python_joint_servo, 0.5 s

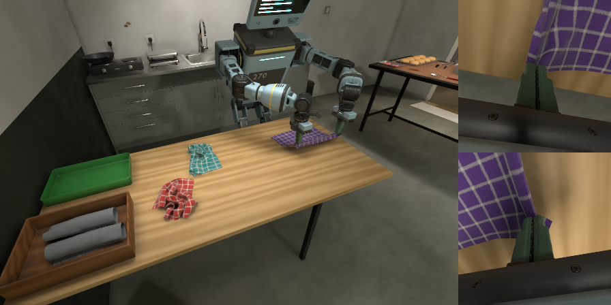R joints 106 13 -88 58 -96 83 -45, 623 -94 69, 0 5 -100, 100 0 0, 2. L joints 103 22 -84 64 -98 85 -48, 621 154 67, 0 -6 -100, -100 0 0, 2. Torso joints 424. Base. Camera 1365 -726 681, -76 27 -59, 36 93 -4
right.servo_j([1.845, 0.234, -1.536, 1.018, -1.667, 1.449, -0.783])
right.gripper.move(0.002)
left.servo_j([1.802, 0.381, -1.461, 1.113, -1.704, 1.480, -0.846])
left.gripper.move(0.002)
torso.move(0.424)
base.move(0.000, 0.000, 0.000)

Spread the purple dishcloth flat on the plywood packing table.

right.servo_j([1.815, 0.190, -1.544, 0.910, -1.677, 1.413, -0.845])
right.gripper.move(0.004)
left.servo_j([1.773, 0.337, -1.471, 1.015, -1.717, 1.441, -0.899])
left.gripper.move(0.000)
